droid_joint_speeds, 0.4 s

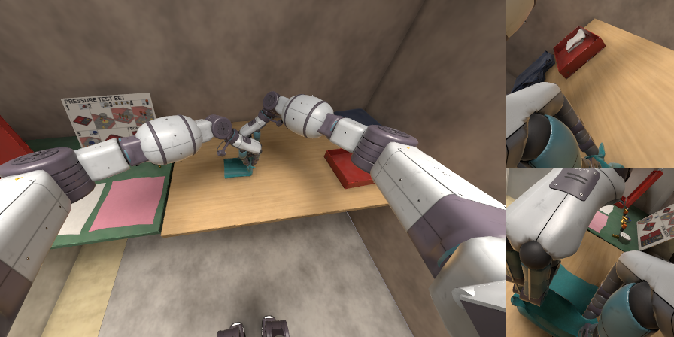R joints 82 26 -76 60 107 -69 -67, 789 -67 88, -9 2 -100, -4 100 2, 0, tips 21 46 153, 24 70 155, 9 56 78. L joints 84 29 -87 88 91 -46 -39, 694 -65 90, 9 -3 -100, -4 100 -3, 0, tips 21 -42 153, 25 -65 155, 9 -56 79. Torso joints 529. Base. Camera 154 -9 700, 64 -7 -77, -12 -99 0

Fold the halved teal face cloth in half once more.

[-0.01, -0.08, 0.00, -0.02, -0.04, 0.04, 0.04, 1.00, 0.000, 0.000, 0.000, 0.000, 0.000, 0.000, 0.000, 0.000, 0.000, -0.04, 0.11, 0.03, 0.03, 0.04, -0.01, -0.10, 1.00, 0.000, 0.000, 0.000, 0.000, 0.000, 0.000, 0.000, 0.000, 0.000, 0.000, 0.000, 0.000, 0.000]
